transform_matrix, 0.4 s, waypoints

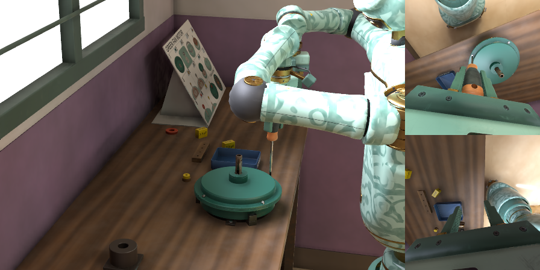R 380 -310 192, 0 0 -100, -99 -17 0, 52. L 388 -27 199, 2 1 -100, 56 83 2, 31. Base. Camera 243 1558 801, 19 -91 -37, -98 -21 1
right matrix: 0.168 -0.986 0.001 0.380 -0.986 -0.168 0.002 -0.310 -0.001 -0.002 -1.000 0.192; gripper: 0.052
left matrix: -0.831 0.555 0.023 0.388 0.556 0.831 0.010 -0.027 -0.013 0.021 -1.000 0.199; gripper: 0.031
base: 0.000 0.000 0.000

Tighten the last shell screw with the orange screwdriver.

right matrix: 0.168 -0.986 0.001 0.381 -0.986 -0.168 0.002 -0.310 -0.002 -0.001 -1.000 0.191
left matrix: -0.965 -0.261 0.016 0.388 -0.261 0.965 0.009 -0.026 -0.018 0.004 -1.000 0.203; gripper: 0.023
